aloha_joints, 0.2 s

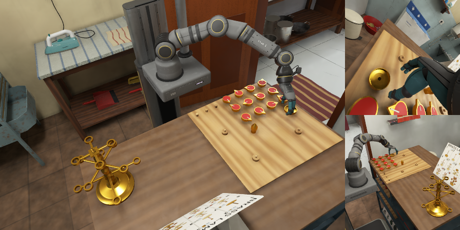R joints -62 66 -31 58 -9 49 80, 530 355 54, 0 0 -100, 92 -40 0, 62, tips 13 2 104, 18 76 106, 3 77 106. Torso joints 592. Base. Camera 1013 -363 830, -66 24 -71, 44 89 -12
[-1.084, 1.150, -0.549, 1.008, -0.162, 0.863, 1.392, 0.77, 0.013, 0.002, 0.104, 0.018, 0.076, 0.106, 0.003, 0.077, 0.106, 0.592, 0.000, 0.000, 0.000]

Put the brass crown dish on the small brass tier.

[-1.087, 1.142, -0.519, 1.019, -0.181, 0.789, 1.308, 0.76, 0.013, 0.002, 0.104, 0.018, 0.077, 0.106, 0.003, 0.077, 0.106, 0.592, 0.000, 0.000, 0.000]
